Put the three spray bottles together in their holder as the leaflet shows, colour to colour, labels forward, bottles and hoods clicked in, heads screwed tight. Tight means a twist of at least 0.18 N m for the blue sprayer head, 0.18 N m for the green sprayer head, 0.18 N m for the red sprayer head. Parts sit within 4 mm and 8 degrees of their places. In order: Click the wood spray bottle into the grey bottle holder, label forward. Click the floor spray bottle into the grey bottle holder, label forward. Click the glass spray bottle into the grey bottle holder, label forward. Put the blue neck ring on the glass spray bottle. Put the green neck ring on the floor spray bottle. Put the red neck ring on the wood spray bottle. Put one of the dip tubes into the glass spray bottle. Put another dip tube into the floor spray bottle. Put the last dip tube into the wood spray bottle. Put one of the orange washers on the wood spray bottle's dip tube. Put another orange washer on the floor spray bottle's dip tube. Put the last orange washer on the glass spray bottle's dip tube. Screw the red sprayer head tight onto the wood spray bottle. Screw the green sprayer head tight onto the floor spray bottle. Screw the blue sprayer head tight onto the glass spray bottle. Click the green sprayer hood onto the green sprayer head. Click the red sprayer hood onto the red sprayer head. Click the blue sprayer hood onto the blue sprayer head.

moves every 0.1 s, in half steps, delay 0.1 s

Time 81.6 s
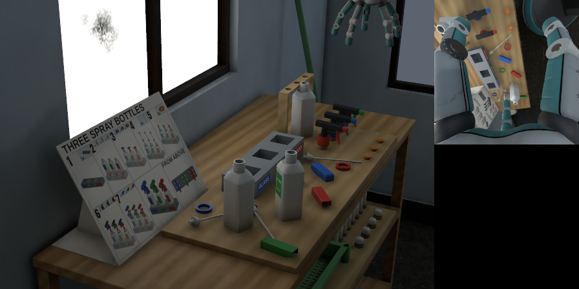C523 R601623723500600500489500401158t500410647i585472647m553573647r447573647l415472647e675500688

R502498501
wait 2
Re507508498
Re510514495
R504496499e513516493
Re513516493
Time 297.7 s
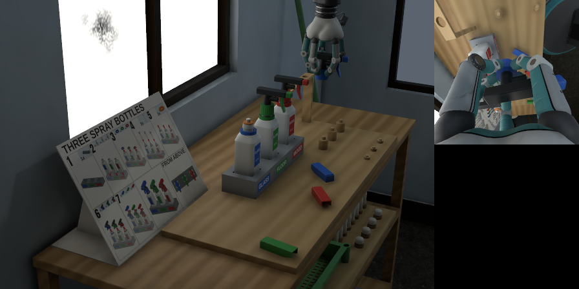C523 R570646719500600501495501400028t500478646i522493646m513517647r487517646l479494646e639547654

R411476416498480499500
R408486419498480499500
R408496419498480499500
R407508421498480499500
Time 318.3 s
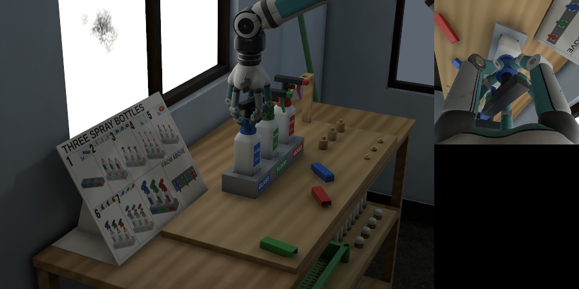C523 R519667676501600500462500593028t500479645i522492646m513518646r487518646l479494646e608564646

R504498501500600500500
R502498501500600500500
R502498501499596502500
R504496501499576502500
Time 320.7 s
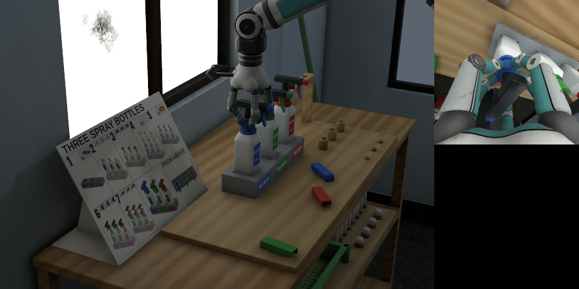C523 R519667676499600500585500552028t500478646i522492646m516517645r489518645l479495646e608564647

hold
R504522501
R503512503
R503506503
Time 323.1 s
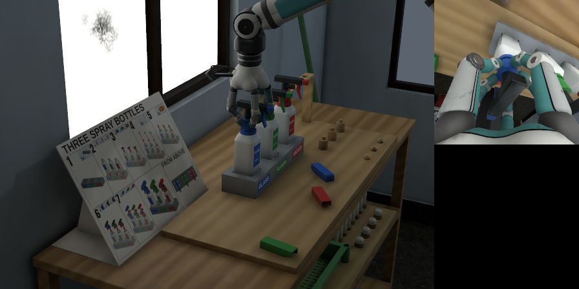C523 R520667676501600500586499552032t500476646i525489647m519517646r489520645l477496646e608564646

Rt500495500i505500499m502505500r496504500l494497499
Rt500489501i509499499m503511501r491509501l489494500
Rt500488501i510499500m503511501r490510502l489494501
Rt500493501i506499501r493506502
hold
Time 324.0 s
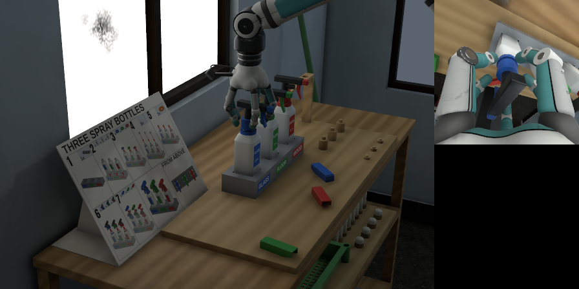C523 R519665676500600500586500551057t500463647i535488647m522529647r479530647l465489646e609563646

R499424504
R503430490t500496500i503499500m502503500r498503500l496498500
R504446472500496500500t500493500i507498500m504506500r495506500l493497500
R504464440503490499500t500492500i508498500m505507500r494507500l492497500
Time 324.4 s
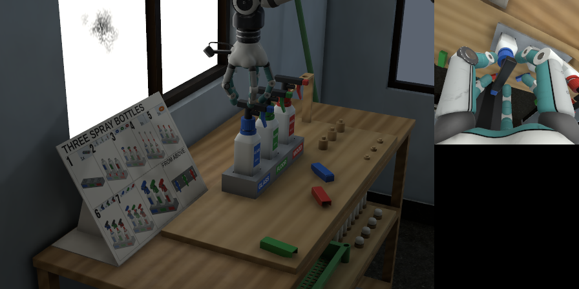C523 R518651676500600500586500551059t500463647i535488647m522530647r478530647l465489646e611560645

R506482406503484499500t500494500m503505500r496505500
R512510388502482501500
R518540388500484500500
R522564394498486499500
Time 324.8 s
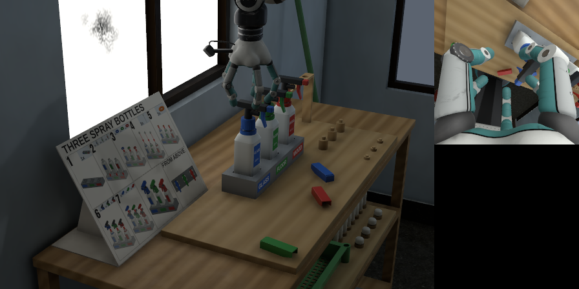C523 R519648658500600502580499560075t500454647i543486647m527536647r473537647l457486646e615556637

R523576400498486499500
R525580405497488501500
R525582407497488501500
R525582407497488501500
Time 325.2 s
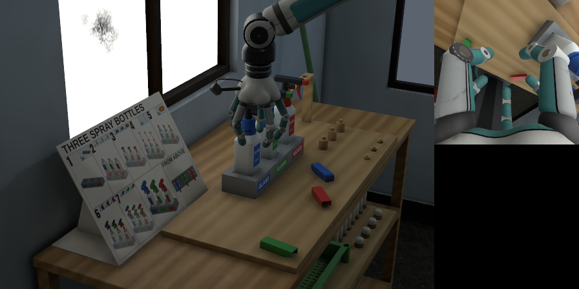C523 R523664635501600501574499568076t500454647i543486647m527537647r473537647l457486646e614556629

R525584407498488499500
R525584407498488499500
R525584407499488502500
R525584412499488502500
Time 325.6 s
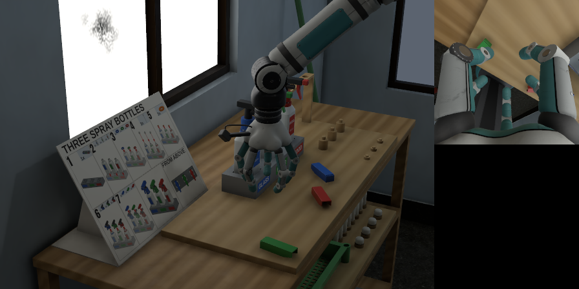C523 R529686611501600501566499575076t500454647i543486647m527537647r473537647l457486646e608561619

R523582419497488501500
R516572440497492501500
R511556466498496499500
R507532485
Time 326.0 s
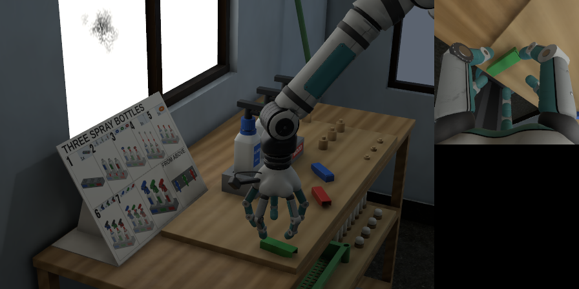C523 R533702596500600501560499580076t500454647i543486647m527537647r473537647l457486646e603567612

R504510495499498502500
hold
hold
hold
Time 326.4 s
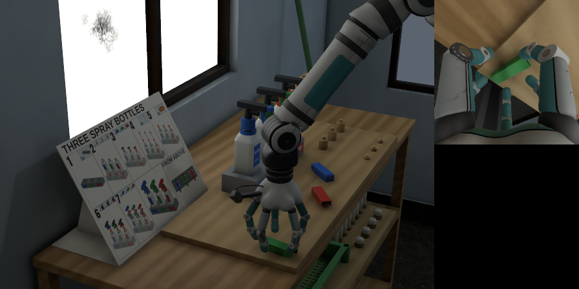C523 R533706594500600500559500581076t500454647i543486647m527537647r473537647l457486646e601569611

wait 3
R500498500
hold
hold
R504512501
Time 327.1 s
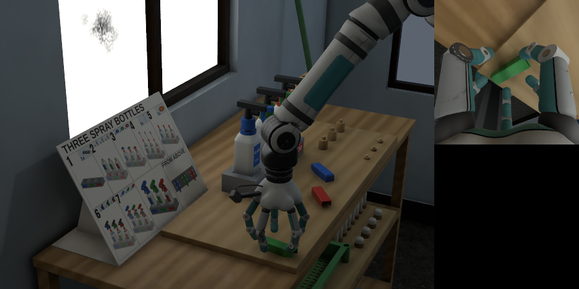C523 R533706594500600500559500580076t500454647i543486647m527537647r473537647l457486646e601570611

R506526502
R506530502498502499500
R502524501
R502514501500500500500
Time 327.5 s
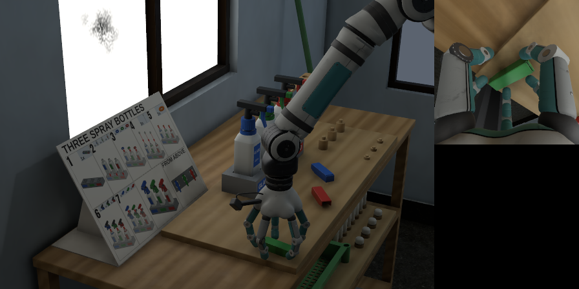C523 R533712594500600499560500580076t500454647i543486647m527537647r473537647l457486646e599572610

hold
hold
Rt500503500i498501500m499498500r501498500l501500500
Rt500506500i494502500m497496500r504495500l505502500
Rt500509500i491503500m495493500r505493500l508503500
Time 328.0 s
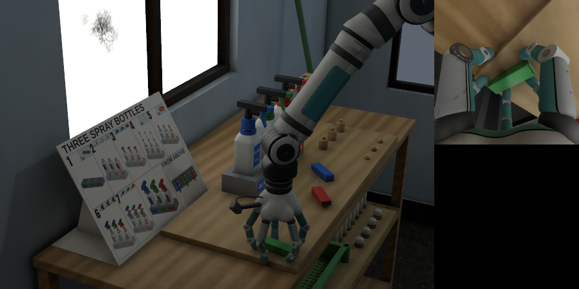C523 R533713594500600500560500580075t500455647i543486647m527536647r473537647l457486646e598574610

Rt500510500i489503500m494491500r506491500l510503500
Rt500511500i489503500m493491500r507491500l511503500
Rt500511500i489503500m493490500r507490500l511504500
Rt500511499i488504499m500500499r500500499l512504499
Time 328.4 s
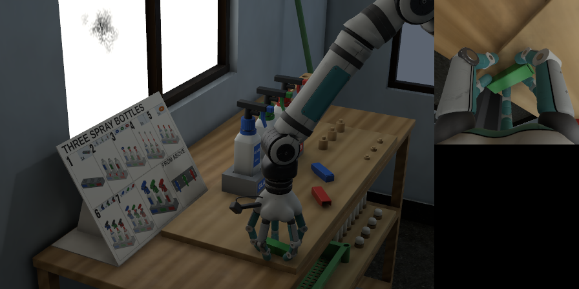C523 R533713594500600500560500580054t500466647i533489647m521529647r479529647l466488647e598574610

Rt500511500i487506499l513506500
Rt500505500i492505499l512506499
Rt500505500i493505499l506504499
Rt500501499i497503498r500497499l503503498
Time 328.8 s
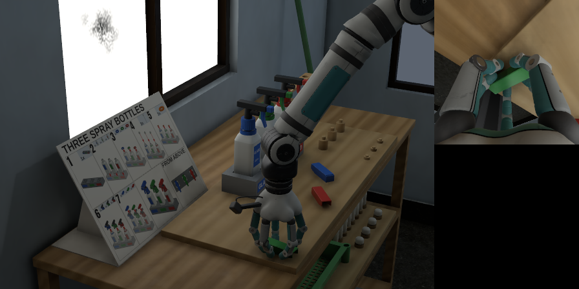C523 R533713594500600500560500580047t500479647i522491648m521530647r479530647l478491648e598574610

Rt500507497i488506494m494490497r506489497l511505494
Rt500515492i477509486m486479490r514479490l522509486
Rt500522486i468512476m480470481r520470481l532513476
Rt500518487i472514476m480470479r520470479l527515477
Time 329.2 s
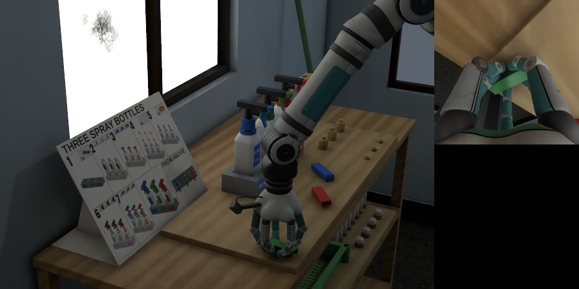C523 R533713594500600500560500580038t500487643i514491645m519528646r481528646l486491644e598574610

Rt500514489i476514479m482471480l523515480
Rm483471482r518471481
Rt500513491
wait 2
R503474505
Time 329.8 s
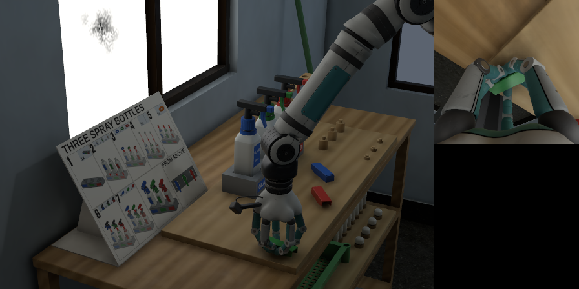C523 R533713594500600500560500580033t500491641i510491642m517527645r483527645l490491642e598574610

R502446515500498500500
R500424540500492500500
R496412566502488501500
R496406580502488501500r517471481
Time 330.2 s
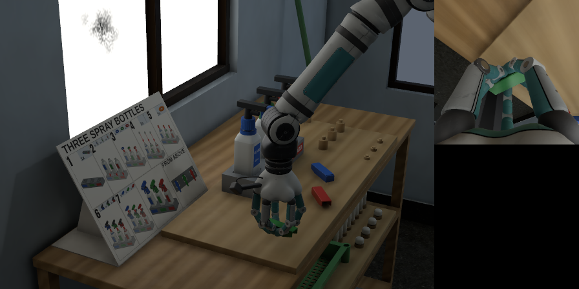C523 R533701600500600500557500582033t500491641i510491642m517527645r483527645l490491642e603567613

R497406585502486501500
R496406589502486501500
R496406589502486501500
R496408589502486501500
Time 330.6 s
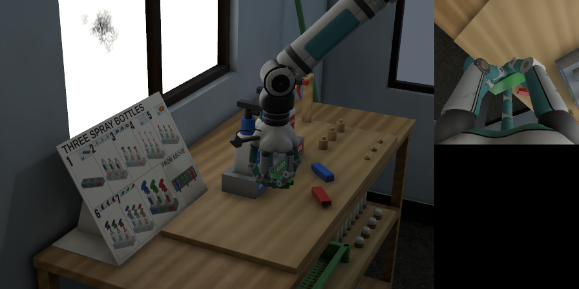C523 R531680619499600501548500588033t500491641i510491642m517527645r483527645l490491642e612557622

R495408591503486499500
R495410591504486499500
R496412593504486501500
R500416596504488501500
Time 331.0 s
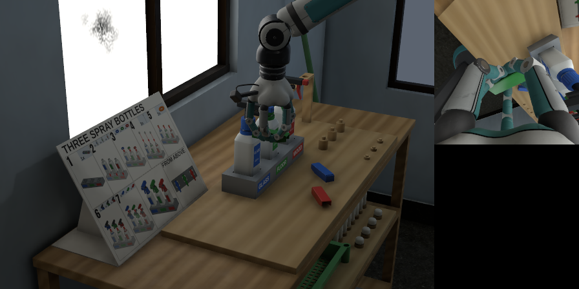C523 R530660639499600502538498593033t500491641i510491642m517527645r483527645l490491642e621551630

R502426603504492499500
R505446612503498499500
R509464620503504499500
R514482624503510499500r517470481
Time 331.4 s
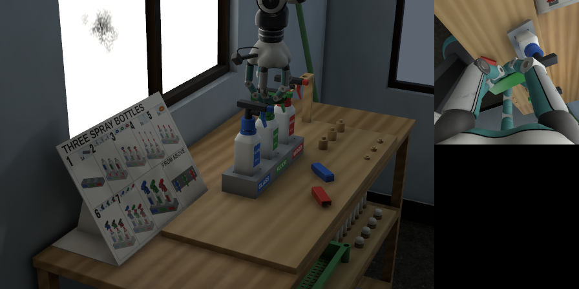C523 R530646663499600504534497594032t500491641i510491642m517527645r483527645l490491642e625550636

R518494625503512499500
R517502622504512501500
R516508612504510501500m484471482
R512518581504508499500
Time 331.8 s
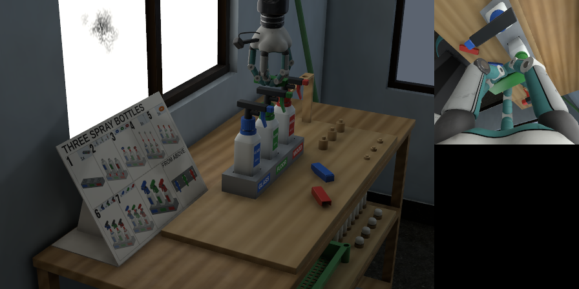C523 R533646690500600505542495591032t500491641i510491642m516527645r483527645l490491642e623552646

R508524549
R504516520502502501500
R505504506
hold
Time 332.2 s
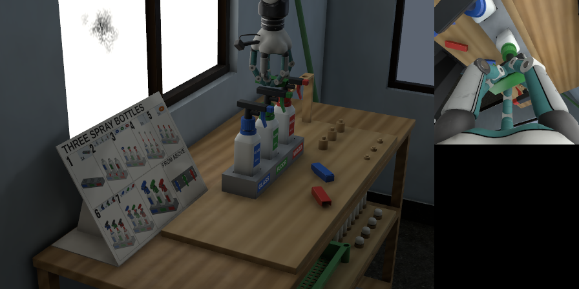C523 R535650700500600507545494589032t500491641i510490642m517527645r483527645l490490642e621555651

hold
hold
hold
R500504500
R498510499497500501500
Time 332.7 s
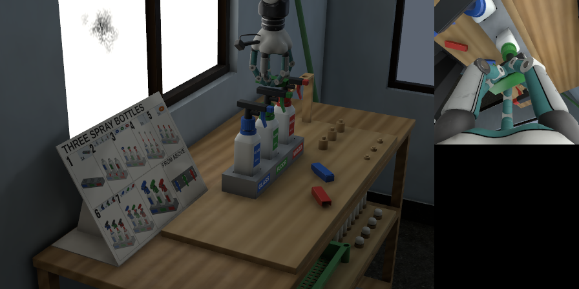C523 R535650700500600507545494589032t500491641i510490642m517527645r483527645l490490642e621555651

R498512499
R502510501
R504508499500500500500
R503508499499500497500t500513490r516470481
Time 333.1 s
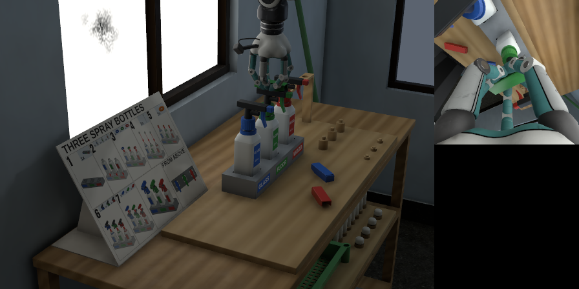C523 R534653700500600506545495589032t500491641i510490642m517527645r483527645l490490642e620556651

R502508501497500495500
R502508501496500492500t500513491m488470483r511470482
Rm492470484r508469483
R502498501m494470484r507469483
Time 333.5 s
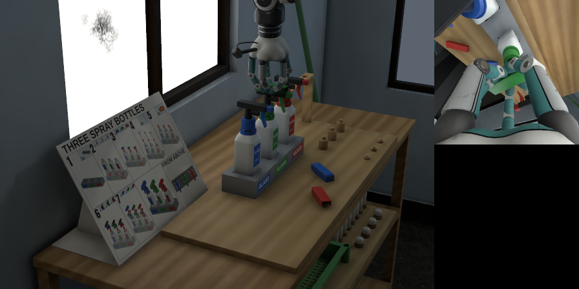C523 R534655700504600504544495589029t500491640i510490642m511527644r488527644l490490642e617558653

hold
Rm494470484r506469484
R502502501
R502514501t500514490m495469484r505469484
R504528501
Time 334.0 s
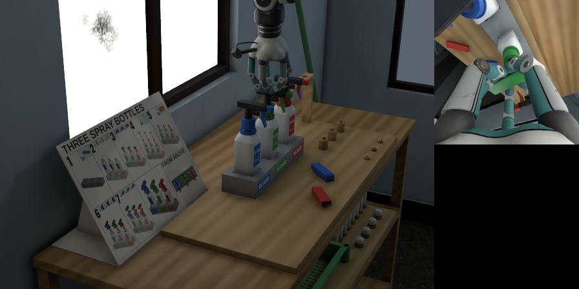C523 R534655700504600504544495589029t500491641i510490643m511526644r488526644l490490642e617558653

R504534501m496469485r505469484
R504538499
R503540499t500512492i477514481m488472483r513472483
R502536501t500509494i482510486m489479488r511479488l518511487
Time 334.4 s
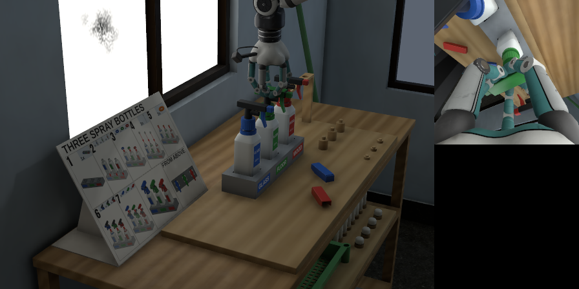C523 R534658700503600505544494589029t500491640i510491642m511527644r488527644l490491642e616559653

R504526501t500503498i493503496m497492497r504492497l506504496
R504516501t500499500i500499500m501499500r499499500l500499500
R504512501m501499500r499499500l500499500
R504508501t500499501i500500499m502499501r499499501l500500499
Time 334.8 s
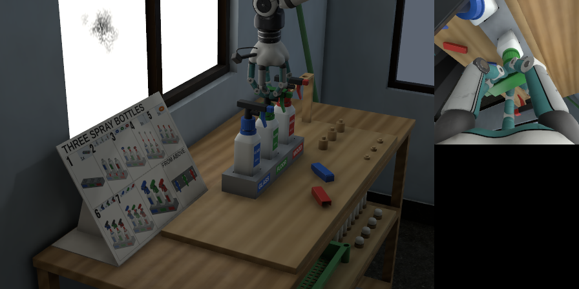C523 R534658700504600505544494589031t500491640i511490643m511529644r488528644l489490642e616559653

Rt500499500i500501499m502499500r498499500l500501499
R504496499t500497500i501500499m503501500r497501500l499500499
Rt500488503i509499502m508504501r492504501l491499502
Rt500481505i516498503m512509502r488509502l484498503
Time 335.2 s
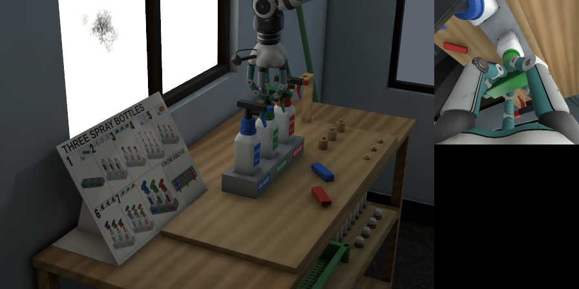C523 R534659700504600504544495589036t500488640i514489643m513530645r486530645l486489642e616559653

Rt500478505i519499503m514509501r487510501l481499503
Rt500481503i518498502m511508501r490509501l482499502
Rt500488502i512499501r494504501
Rt500493501i507499501m502501501l493499501
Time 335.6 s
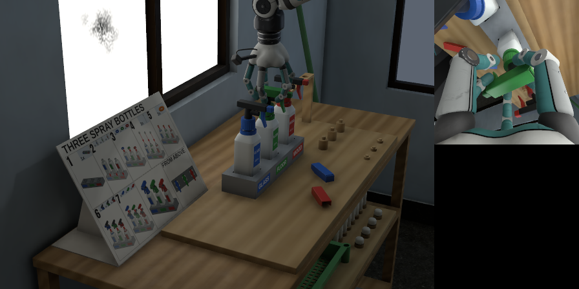C523 R534659700504600504544495589070t500465646i532488646m526538646r473539646l468488646e616559653

R502486501i504500500m500499500r500499500
R502464501m499498500r501498500
R508446496500502500500t500495500i505499500m502501500r499501500l495499500
R516442490500508500500m501501500r499501500
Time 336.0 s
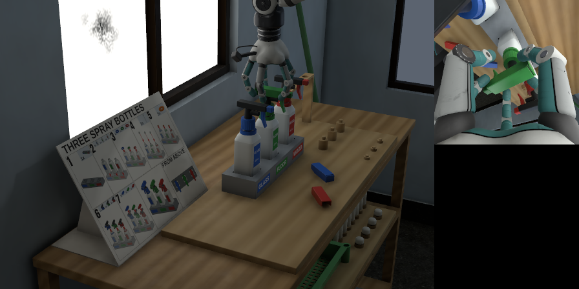C523 R534655700504600504544495589077t500458647i539487647m528539647r471540647l461487646e617558653

R535454469501522503500t500497500
R562474442501540504500m499499500r501499500
R578500424500550506500
R579530420498550506500m498498500r502498500
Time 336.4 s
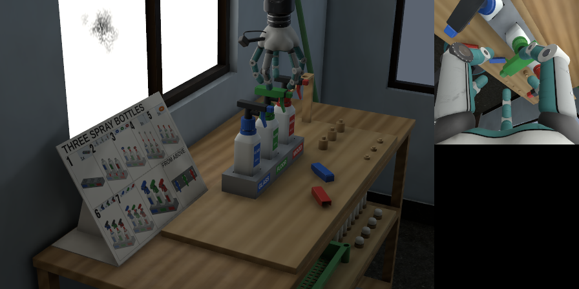C523 R541646692503600504559495580081t500454647i543486647m529540647r471540647l457486646e627550647

R569562427497546503500m498498500r502498500
R554588441497542503500r501498500
R543604450497544503500r501498500
R538610459495552503500
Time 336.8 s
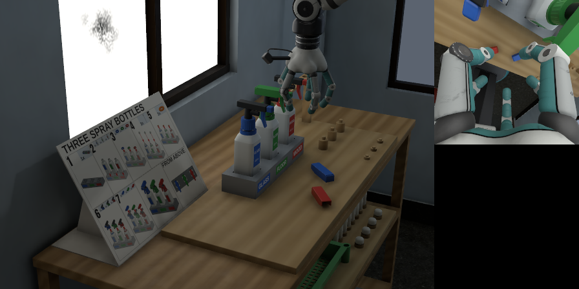C523 R556659676500600503584499554077t500454647i543486647m527538647r473538647l457486646e637545640

R533612462495552503500
R528614463497544501500
R523610459498530499500
R514604454498510499500
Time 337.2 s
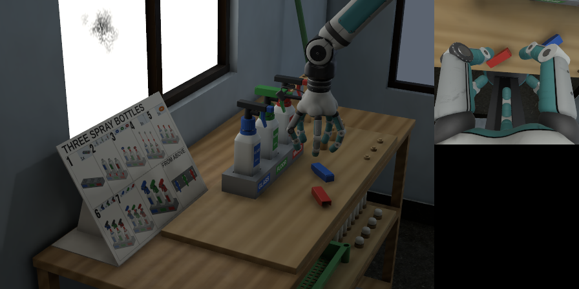C523 R563688666500600500599500517076t500454647i543486647m527538647r473537647l457486646e626550642

R506588460500496500500
R503566476
R504538489500496500500
R503514497
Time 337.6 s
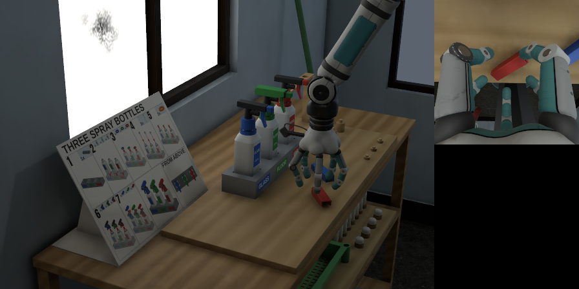C523 R564704659500600500599500517076t500454647i543486647m527538647r473537647l457486646e617556643

hold
hold
R502512501
R502526501501500503500
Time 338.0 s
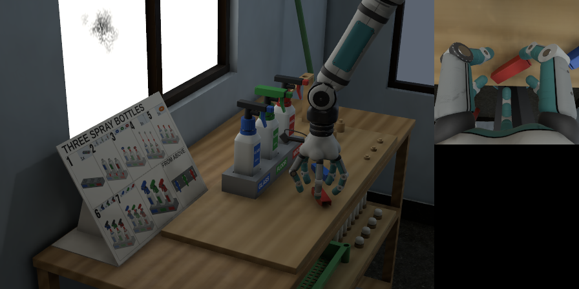C523 R564706658501600500598500518076t500454647i543486647m527538647r473537647l457486646e615557643

R501530503
R504524501
R504514501
hold
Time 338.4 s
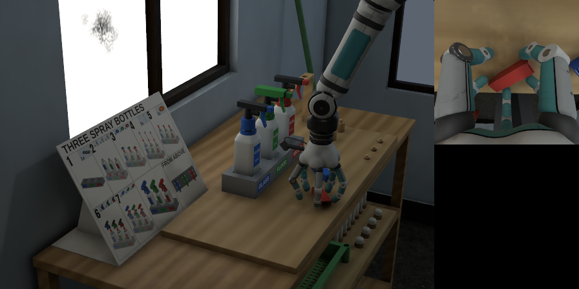C523 R565713658500600500598500518076t500454647i543486647m527538647r473537647l457486646e611560644

hold
Rt500502500i498501500m499498500r501498500l501500500
Rt500505500i495502500m497495500r503495500l505502500
Rt500508500i492503500m495493500r505493500l508503500
Rt500510500i490503500m494491500r507491500l510503500
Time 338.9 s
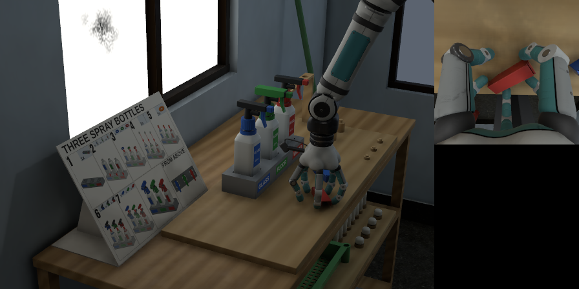C523 R565713658500600500598500518072t500456647i542487647m526536647r474535647l458486646e611561644

Rt500511500i489503500m493491500r507491500l511503500
Rt500511500i489503500m493491500r507490500l511503500
Rt500511500i488504500m500500499r500500499l512504500
Rt500511500i487506499m501501499l512506499
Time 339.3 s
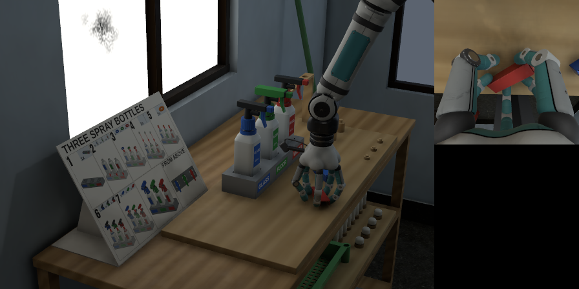C523 R565713658500600500598500518048t500471647i530488648m519527648r481527648l470488647e611560644

Rt500501499i495504498m497495498r503495498l506504498
Rt500504497i492505494m491486495r510485495l508505495
Rt500511492i482508487m484476488r517475488l518508488
Rt500520487i471512479m478468478r523467478l528513479
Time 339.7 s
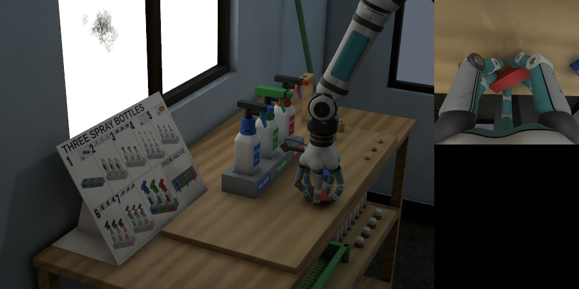C523 R565713658500600500598500518044t500477646i523490646m519528647r481527647l477489646e611561644

Rt500517490i473514480m479469478r521469477l527516480
Rt500510493i482516486l517517486
Rt500509495i484515487r517470478
Rm483471480
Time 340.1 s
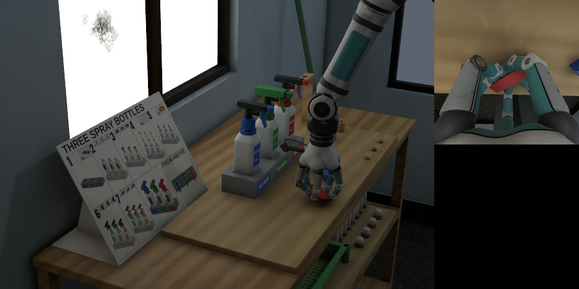C523 R565713658500600500598500518028t500487640i511487640m513523645r487523645l489487640e611561644

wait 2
R503474505500498500500
R503446511500496500500
R507422531500490500500
R513406552500484500500
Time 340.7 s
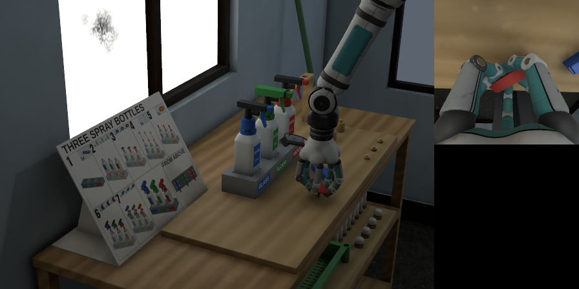C523 R565708660499600501598500519028t500487640i511487640m514523645r487523645l489487640e615557643

R515398567500482500500
R513396573502482501500
R512398575502482501500l515518486
R514400578503482499500
